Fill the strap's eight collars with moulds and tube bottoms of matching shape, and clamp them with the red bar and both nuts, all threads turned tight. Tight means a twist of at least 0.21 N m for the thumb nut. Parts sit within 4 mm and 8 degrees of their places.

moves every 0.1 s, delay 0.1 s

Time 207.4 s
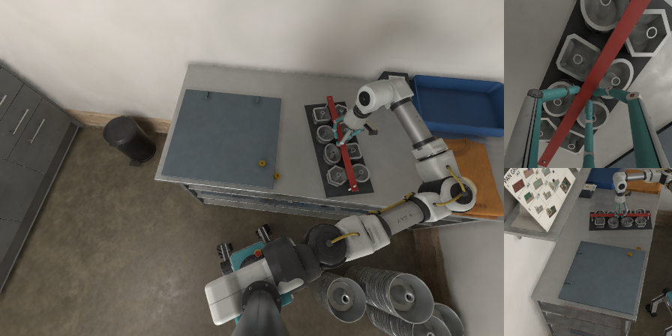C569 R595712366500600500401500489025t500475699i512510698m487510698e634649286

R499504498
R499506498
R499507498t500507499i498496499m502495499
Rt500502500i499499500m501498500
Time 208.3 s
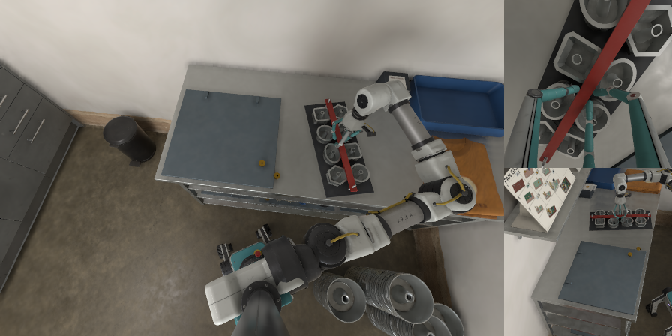C569 R595715366500600500401500489028t500473699i513511698m486511698e634649286

Rt500496500i509503501m492503501
Rt500499500i509503501m493502501
Rt500502501i509502502m495501501
Rt500502500i507502501m494501501
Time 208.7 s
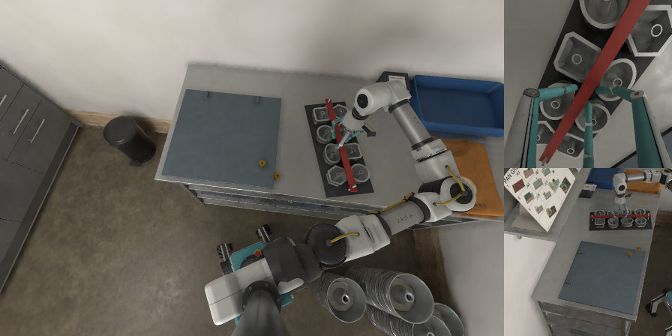C569 R595714366500600500401500489041t500469699i521514698m480513698e634649286

Ri506501501m494502501
Ri505501501
Rm496502501
Ri502501501
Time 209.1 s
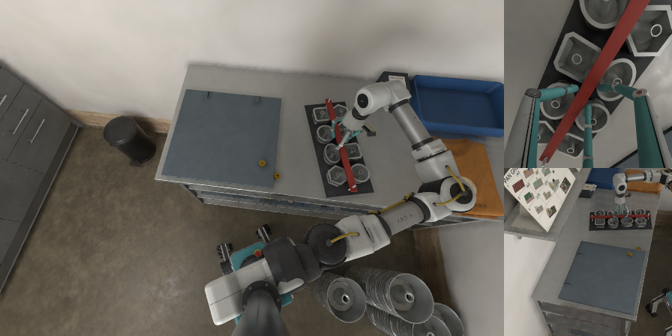C569 R595714366500600500401500489046t500471699i527515699m474515699e634649286

Rm497501501
Ri501501501
R500498498
R498487498m498501501
R495475496500499499500t500502500i498500500m501499500
R482466490500489500500i496498499m504498499
R469465481500478500500t500506499i490495498m510495498
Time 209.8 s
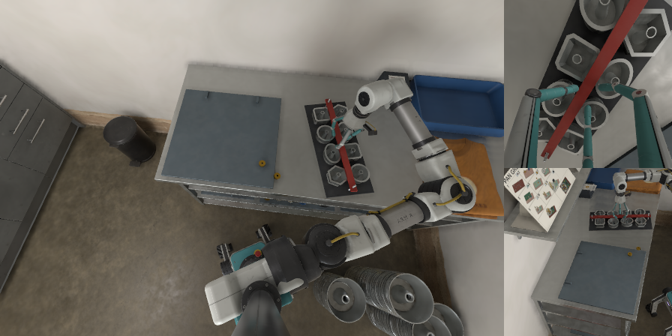C569 R594710366500600500401500489046t500472699i526515700m474515700e634649286

R453474472500465500500t500502500i497498500m504499500
R442484466500457500500t500504499i496498499m504498499
R434493462500452500500t500499501i502501501m498501501
R431497460500450500500
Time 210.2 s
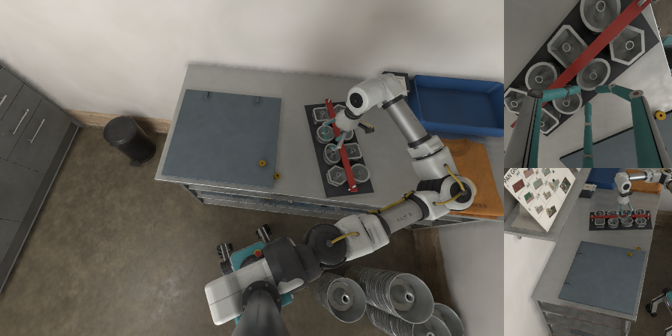C569 R581703358500600500411500455034t500476699i520512699m480512699e634649288

R430499459499450500500
R430499459499450500500
R430499459499450500500
R430499460499450500500e479502539
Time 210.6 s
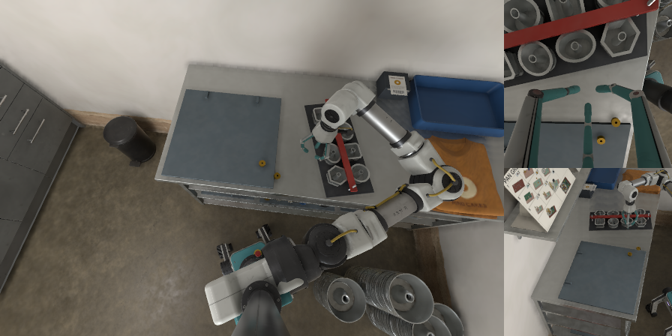C569 R559703346501600500447501415037t500475700i522512700m478513700e630650295

R430499460500450501500
R431501460499450501500
R438510463499453501500
R448520469499457500500
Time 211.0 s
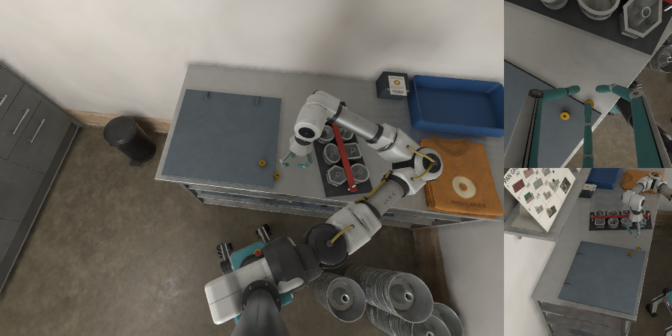C569 R538704335501600500498500400037t500475700i522512700m478513700e622651310

R465529479500467500500e482507521
R480531487500476501500
R491523493
hold
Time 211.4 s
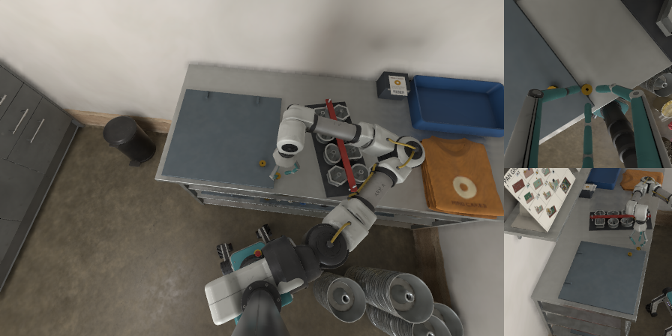C569 R528712328501600500533500406037t500475700i522512700m478513700e614653320

R499504498500498500500
hold
hold
hold
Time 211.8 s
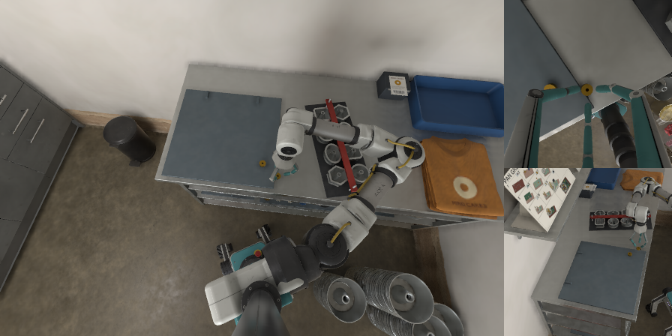C569 R527714327500600500536500407037t500475700i522512700m478513700e614653319

R499505498500507500500t500498500i502501500m498501500
R498511498500513500500t500497500
R498516498500518500500i502501500m498501500
R498518499500519500500
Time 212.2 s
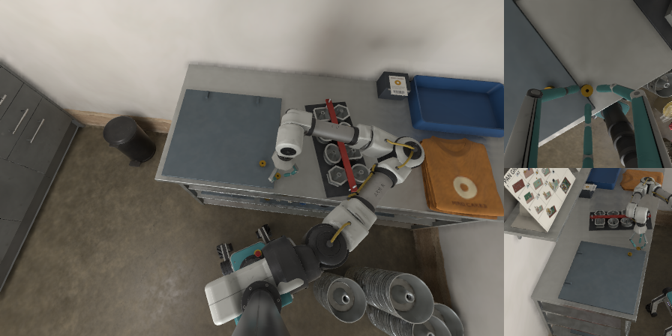C569 R527716327500600500529500404041t500472700i523513700m477513700e614654320

R498519499500515500500
R499519499
R499514499
hold
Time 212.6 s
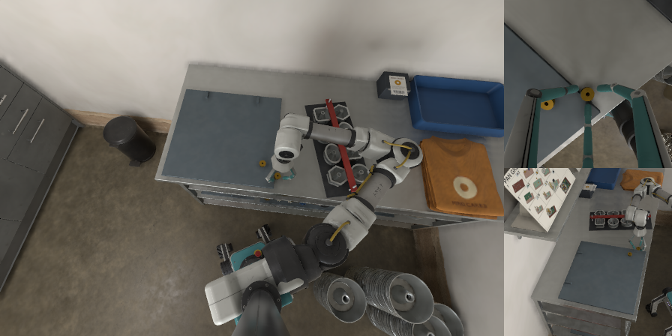C569 R526722327500600500514500401043t500472700i524514700m477514699e614656319

Rt500504500i497498500m501499501
Rt500509500i492496500m506497502
Rt500512500i490494500m508496502
Rt500506500i495497500m508495502
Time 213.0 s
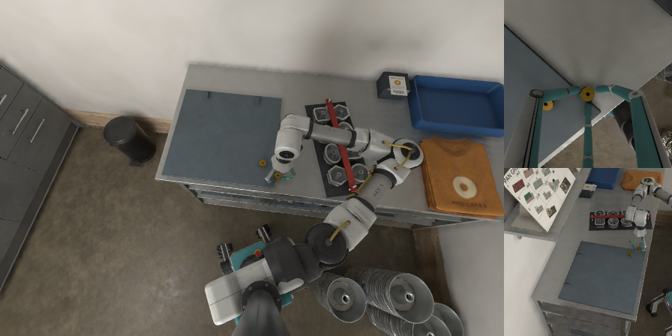C569 R526722328499600499514499401033t500478700i519511700m478513698e615656320

Rt500502499i498499499m500500501
Rt500505498i493496497m504497499
Rt500509496i488493495m510494497
Rt500509497i489492496
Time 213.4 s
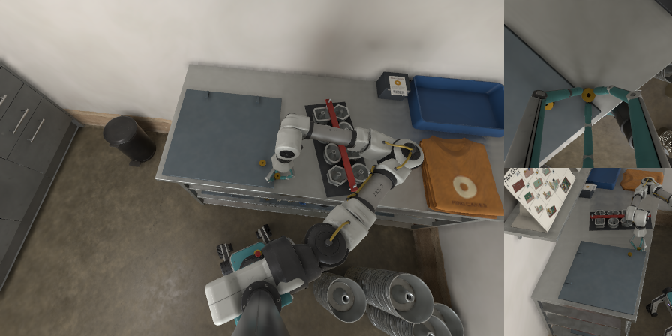C569 R527722328499600499514499401029t500482699i516510699m478513698e615656319

Rt500505499i493494498m508495500
Rt500504499i493494498m506497500
Rt500506498i491493497m507496499
Rt500508498i490492497m509495499
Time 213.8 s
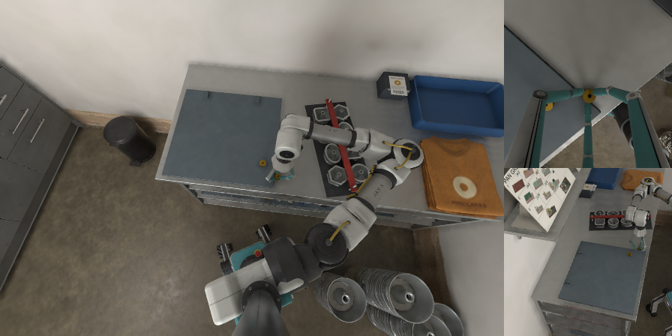C569 R527722328499600499514499401023t500485698i513510698m481511697e615656320

Ri489490496m510494498
hold
hold
Rt500504499i494495498m504497500
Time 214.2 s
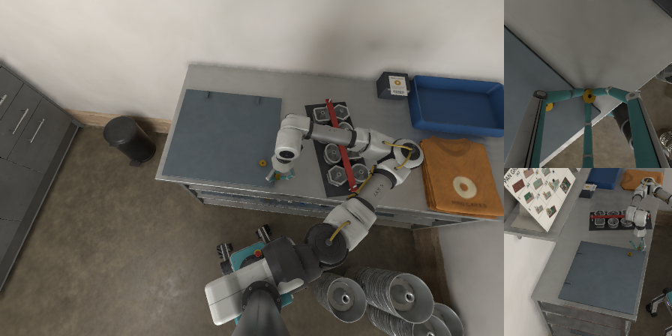C569 R527722328500600499514499401022t500485698i513510698m482511697e615656320

Rt500501500i500501500m499500500
Rt500499500i501501500m498501500
Rt500498500i502501500m498501501
Ri502501500m497501501
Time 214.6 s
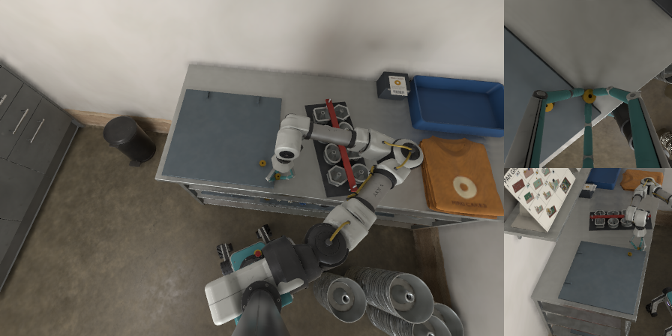C569 R527723328500600499514499401024t500484698i514511698m481512696e615656319

Rt500497500i503501500m496502502
Rt500492501i509504501m491505503
Rt500491501m488506504
Rt500493501i506502501m486508505
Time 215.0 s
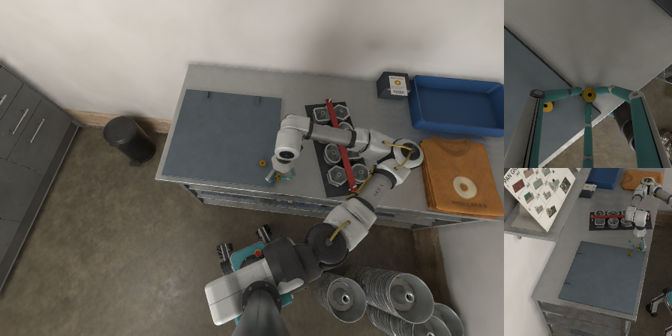C569 R527723328500600499514499401033t500478699i520513699m480512696e615656319

Rm484509505
R499496498m482510506
R498486498t500499500m480510506
R498477497m479511506
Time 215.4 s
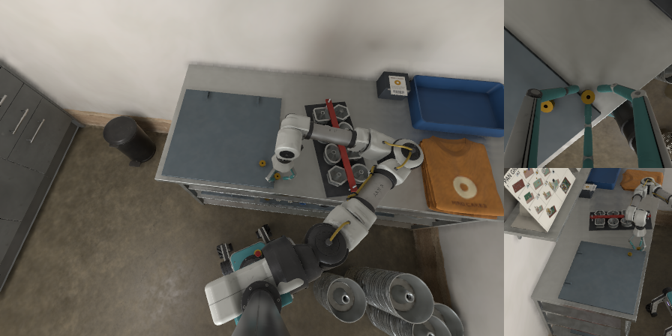C569 R527722328500600499513499401042t500473699i524514699m476514698e614656319

R498471498m486507502
R499474498m507497499
R499482498m513493497
Rm514492498
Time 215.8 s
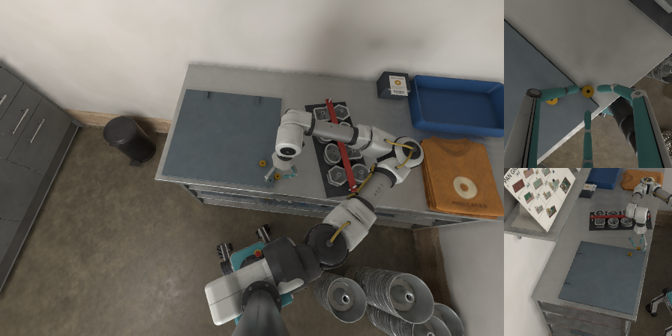C569 R527715327500600500514500401052t500472699i524514699m463521701e613654320

Rm509495499
hold
R500499499
hold
R500500499502492501500
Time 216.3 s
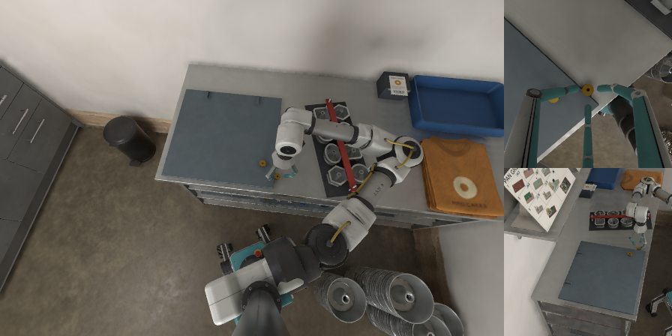C569 R526713327500600500514500401043t500472699i524514699m475514700e613654320

R500502498505479501500
R501504497507467502500
R502505496508459503500
R503505496508456504500
